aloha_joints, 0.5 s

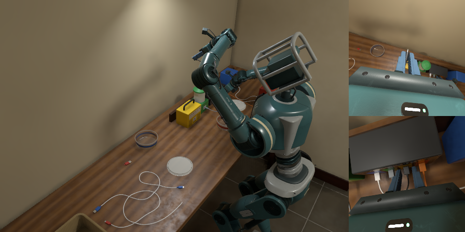R joints 99 66 -119 96 -112 38 39, 568 -374 47, 58 5 -81, 8 -100 0, 28. L joints 139 13 -95 87 -92 92 81, 497 26 467, 75 13 -65, 17 -98 0, 9. Torso joints 339. Base. Camera -349 1122 1087, 55 -60 -58, -74 -67 0
[2.422, 0.232, -1.664, 1.524, -1.610, 1.600, 1.410, 0.08, 1.720, 1.145, -2.079, 1.680, -1.960, 0.658, 0.688, 0.25, 0.339, 0.000, 0.000, 0.000]

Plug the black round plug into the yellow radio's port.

[2.423, 0.231, -1.664, 1.521, -1.609, 1.600, 1.408, 0.00, 1.943, 1.235, -2.049, 1.794, -1.812, 0.873, 0.580, 0.25, 0.339, 0.000, 0.000, 0.000]
